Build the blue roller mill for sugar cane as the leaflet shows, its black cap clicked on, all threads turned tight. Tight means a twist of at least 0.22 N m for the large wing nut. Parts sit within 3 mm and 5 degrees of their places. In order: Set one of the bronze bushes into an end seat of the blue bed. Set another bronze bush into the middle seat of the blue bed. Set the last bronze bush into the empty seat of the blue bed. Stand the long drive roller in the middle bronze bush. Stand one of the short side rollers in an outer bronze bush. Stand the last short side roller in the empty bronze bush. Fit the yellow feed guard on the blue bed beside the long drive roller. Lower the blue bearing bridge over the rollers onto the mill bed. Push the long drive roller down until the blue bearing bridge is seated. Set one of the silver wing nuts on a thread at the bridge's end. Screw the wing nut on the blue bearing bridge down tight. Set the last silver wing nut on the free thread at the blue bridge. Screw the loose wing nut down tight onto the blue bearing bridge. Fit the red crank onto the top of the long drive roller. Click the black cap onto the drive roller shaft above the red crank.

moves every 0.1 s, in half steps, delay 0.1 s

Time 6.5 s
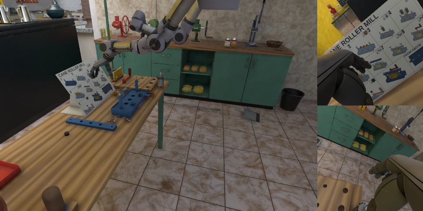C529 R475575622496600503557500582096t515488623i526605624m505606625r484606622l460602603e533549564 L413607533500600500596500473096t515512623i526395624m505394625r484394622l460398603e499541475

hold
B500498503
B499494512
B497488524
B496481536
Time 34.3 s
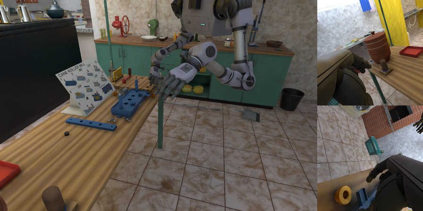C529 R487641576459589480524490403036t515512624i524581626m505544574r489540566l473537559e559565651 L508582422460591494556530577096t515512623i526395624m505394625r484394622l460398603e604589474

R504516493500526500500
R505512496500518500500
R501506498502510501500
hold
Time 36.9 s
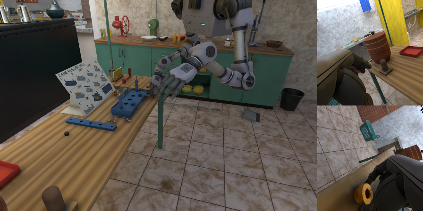C529 R488655576456589487510490401022t515521624i523572626m505544574r489540566l473537559e566572638 L508582422460591494556530577096t515512623i526395624m505394625r484394622l460398603e604589474

Rt502524493i498474491m500500497r500500497l500500497
Rt503528491i498473490m500500497
Rt504529491i498473490m500500497r500500497l500500498
Ri498473490m500500497r500500497l500500498
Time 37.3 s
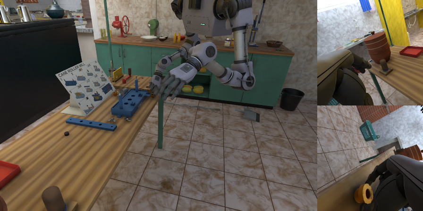C529 R488656576456589487510490401019t513523624i522569625m505544571r489540563l473537557e566572638 L508582422460591494556530577096t515512623i526395624m505394625r484394622l460398603e604589474

Rm500500497l500500498
Rm500500497r500500497l500500498
hold
Rm500500497r500501497l500501498
R498486499
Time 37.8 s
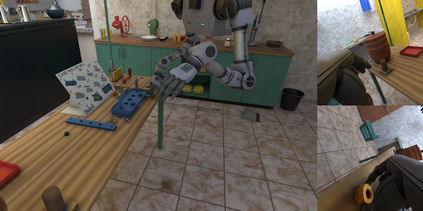C529 R488656576456589487510490401019t513523624i522569625m505544567r489540558l473538554e566572638 L508582422460591494556530577096t515512623i526395624m505394625r484394622l460398603e604589474

R497464498t507528491m500500497r500501498l500501498
R485446493500504500500
R466438483500508500500
R445436470500512500500m500501498r500502499l500501499
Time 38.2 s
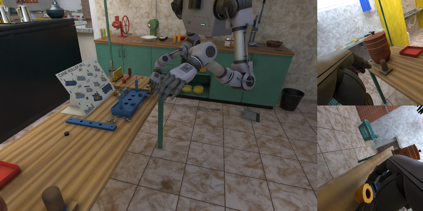C529 R485646574456589488507490401019t514523624i522569625m505544564r488541556l473539552e566571639 L508582422460591494556530577096t515512623i526395624m505394625r484394622l460398603e604589474

R431438463499516502500
R420448461499518502500
R414464464500518500500
R410484467500518500500
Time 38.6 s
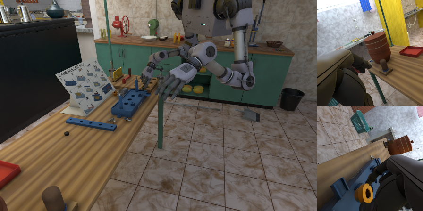C529 R469635567455589493496490401020t514523624i522569625m505545562r488543556l472540551e560579630 L508582422460591494556530577096t515512623i526395624m505394625r484394622l460398603e604589475

R414506472500518500500
R434526477500514500500
R456534484499510502500
R478530491
